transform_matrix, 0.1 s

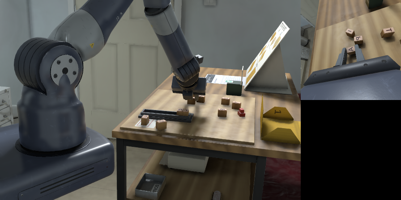R 676 92 37, 67 39 -63, 51 -86 0, 27. Base. Camera -337 -685 405, 69 67 -29, 70 -71 2
matrix: 0.543 0.505 0.671 0.676 0.319 -0.863 0.392 0.092 0.777 0.001 -0.630 0.037; gripper: 0.027
base: 0.000 0.000 0.000

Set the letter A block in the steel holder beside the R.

matrix: 0.542 0.505 0.671 0.676 0.318 -0.863 0.393 0.092 0.778 0.000 -0.628 0.042; gripper: 0.000
